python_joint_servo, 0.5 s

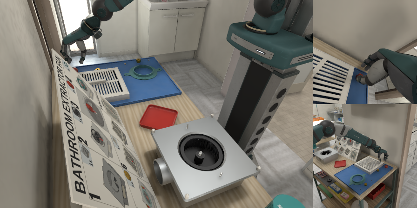R joints 22 63 62 12 0, 774 -272 89, 9 -4 -100, 92 -37 10, 30, tips 16 24 125, 22 70 126, 4 69 126. Torso joints 713. Base. Camera 837 544 496, -38 -67 -64, -89 45 5
arm.servo_j([0.383, 1.097, 1.084, 0.218, 0.001])
arm.gripper.move(0.030)
arm.move_thumb(0.016, 0.024, 0.125)
arm.move_index(0.022, 0.070, 0.126)
arm.move_middle(0.004, 0.069, 0.126)
torso.move(0.713)
base.move(0.000, 0.000, 0.000)

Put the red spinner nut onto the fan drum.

arm.servo_j([0.419, 1.277, 0.724, 0.491, -0.005])
arm.gripper.move(0.031)
